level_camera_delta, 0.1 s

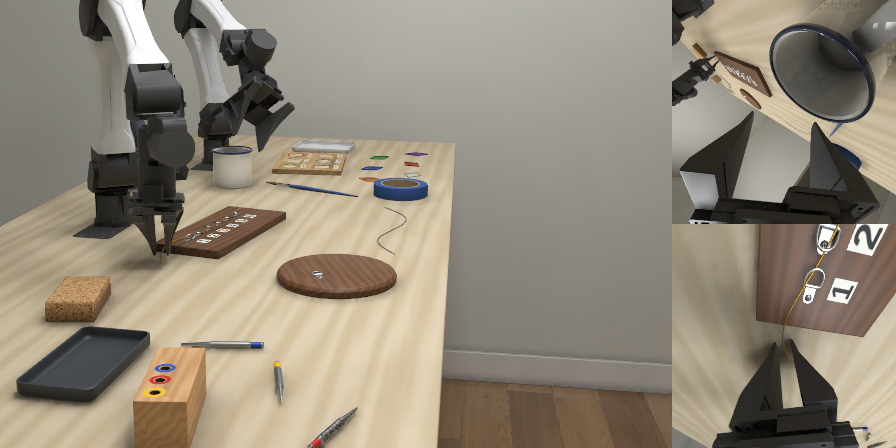R -272 414 1401, -1 100 -9, 100 2 4, 18. L -182 324 1916, 19 60 -77, 64 52 56, 75. Camera 432, 0 26 97, 100 -1 0

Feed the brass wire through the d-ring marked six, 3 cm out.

R498500503501500501500 L500500500500500500500
